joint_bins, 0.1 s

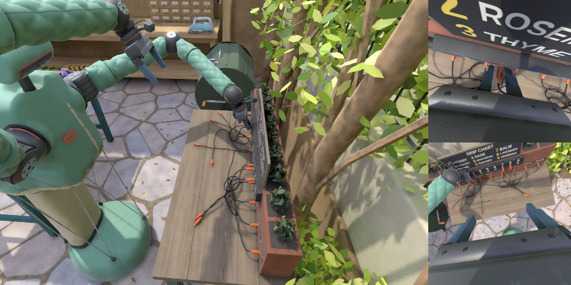R joints 154 26 -109 118 -64 74 84, 555 35 1381, 50 0 -87, 1 -100 0, 110. L joints 105 47 -114 98 76 -59 56, 911 286 958, 44 0 -90, 0 -100 0, 25. Torso joints 633. Base. Camera 817 -717 1761, -7 73 -68, 100 8 -1

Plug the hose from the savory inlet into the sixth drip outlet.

128 128 128 128 128 128 128 255 131 130 128 131 130 126 128 59 128 128 128 128
